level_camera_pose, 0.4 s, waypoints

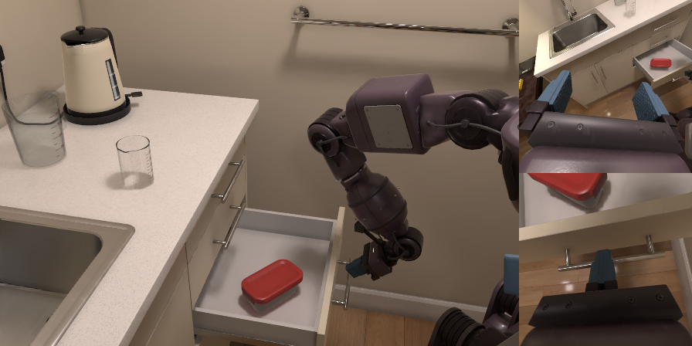R 251 973 1073, -72 67 18, 23 -1 97, 0. L 284 383 428, -83 29 49, 57 41 71, 94. Camera 1536, 0 53 85, 100 0 0
R563743518428567518523499597000 L571596357417529549557541571094

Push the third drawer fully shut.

R555743520428567518523499597000
